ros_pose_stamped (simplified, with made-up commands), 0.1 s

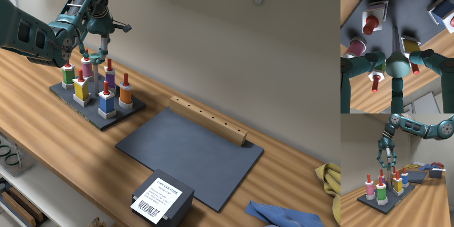R 596 256 183, -13 9 -99, -98 -19 11, 42, tips 0 -29 152, 25 15 152, -25 15 153. Base. Camera -79 -485 711, 68 41 -61, 58 -81 10
pose: {position: {x: 0.5963, y: 0.2557, z: 0.1834}, orientation: {x: 0.766, y: -0.638, z: -0.079, w: 0.009}}
gripper: {position: 0.0421}
thumb: {thumb_x: 0.0000, thumb_y: -0.0293, thumb_z: 0.1522}
index: {index_x: 0.0254, index_y: 0.0146, index_z: 0.1524}
middle: {middle_x: -0.0255, middle_y: 0.0147, middle_z: 0.1526}
base: {forward: 0.0000, left: 0.0000, turn_left: 0.000}

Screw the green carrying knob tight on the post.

pose: {position: {x: 0.5955, y: 0.2556, z: 0.1833}, orientation: {x: 0.774, y: -0.628, z: -0.076, w: 0.006}}
gripper: {position: 0.0368}
thumb: {thumb_x: 0.0000, thumb_y: -0.0253, thumb_z: 0.1522}
index: {index_x: 0.0214, index_y: 0.0126, index_z: 0.1524}
middle: {middle_x: -0.0205, middle_y: 0.0117, middle_z: 0.1526}
base: {forward: 0.0001, left: 0.0000, turn_left: 0.000}
